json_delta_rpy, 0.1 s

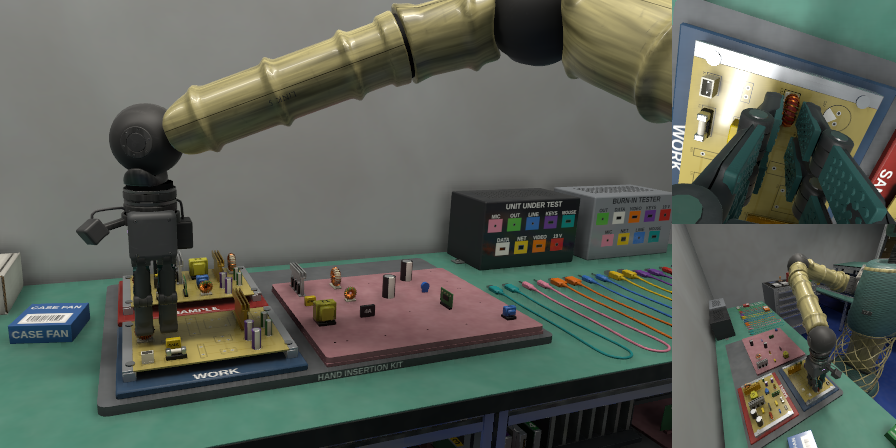R 827 57 68, 0 0 -100, 97 -25 0, 14. Camera 144 251 359, 80 -56 -23, -57 -82 3

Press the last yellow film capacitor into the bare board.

{"arm": {"position": {"x": -0.8, "y": 0.3, "z": 2.6}, "grip": 0.21}}
